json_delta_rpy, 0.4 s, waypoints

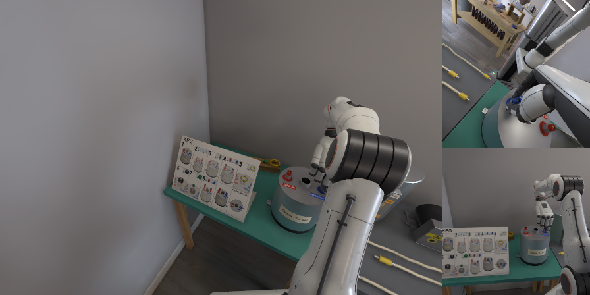R 468 -273 239, -3 -2 -100, -91 41 2, 5, tips 29 48 175, 23 84 178, 10 64 89, -14 61 79, -31 59 72. Base. Camera 28 152 787, 79 -3 -61, -4 -100 0

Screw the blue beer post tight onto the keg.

{"arm": {"position": {"x": 1.5, "y": 1.8, "z": 0.4}, "rotation": {"roll": 0.1, "pitch": 0.1, "yaw": -3.3}, "grip": 0.00, "thumb": {"thumb_x": -6.2, "thumb_y": 7.9, "thumb_z": -1.8}, "index": {"index_x": 1.0, "index_y": -12.9, "index_z": -4.0}, "middle": {"middle_x": -0.1, "middle_y": -0.5, "middle_z": 0.7}, "ring": {"ring_x": -0.2, "ring_y": 0.5, "ring_z": -0.4}, "little": {"little_x": 0.8, "little_y": -0.2, "little_z": 0.6}}}
